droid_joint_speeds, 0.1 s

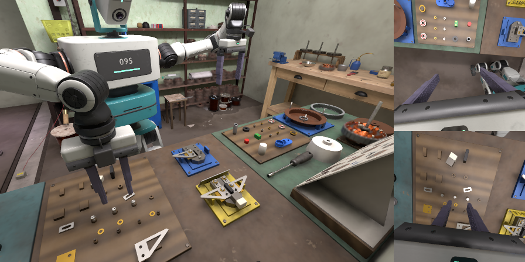R joints 117 40 -120 97 -71 76 62, 482 -216 79, 0 1 -100, 22 98 1, 48. L joints 146 83 -113 116 -69 115 -143, 315 401 219, 0 0 -100, 0 -100 0, 128. Torso joints 334. Base. Camera 832 -282 444, -62 59 -52, 68 74 2

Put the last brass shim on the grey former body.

[0.15, 0.28, -0.28, -0.16, 0.01, -0.02, 1.22, 0.63, 0.01, -0.02, 0.01, -0.03, 0.01, 0.01, -0.01, 0.00, -0.009, 0.000, 0.000, 0.00]
